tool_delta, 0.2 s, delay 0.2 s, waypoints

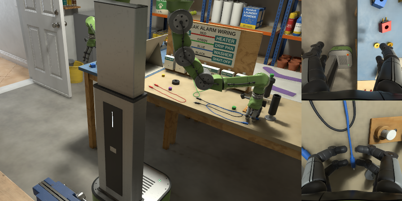R 628 747 1280, 8 99 11, 62 -14 78, 18, tips 18 -16 130, 18 18 130, -18 16 130, -18 -17 130. L -391 617 1841, 0 100 0, 65 0 76, 126, tips 18 74 147, 18 -74 147, -18 -74 147, -18 74 147. Base. Camera 746, 2 46 89, 100 -5 0

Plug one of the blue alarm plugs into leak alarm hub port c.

R500500501500500500487t500505500i500492500m500492500r500508500 L501500500500500501500 B501500500
